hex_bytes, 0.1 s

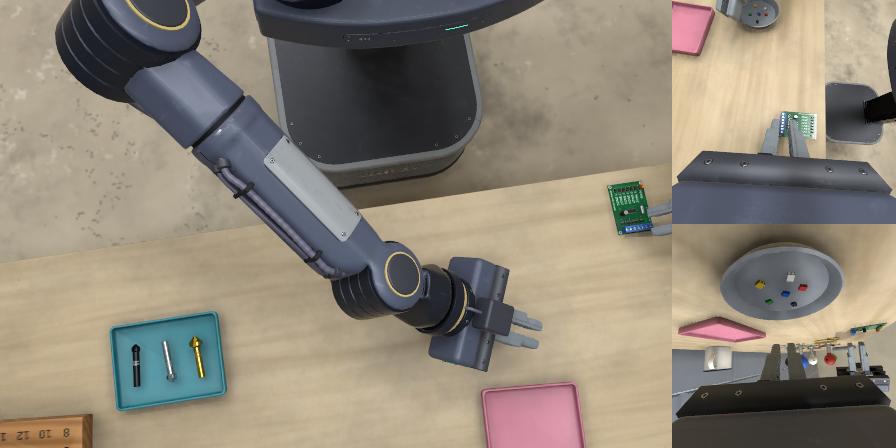R 224 725 -1, 81 55 -22, 26 0 97, 10. L 396 732 132, -55 83 -9, -15 0 99, 13. Camera 777, 1 99 17, 100 -1 0

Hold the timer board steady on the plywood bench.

800800800800800800E907EF7FB821800800800E2D
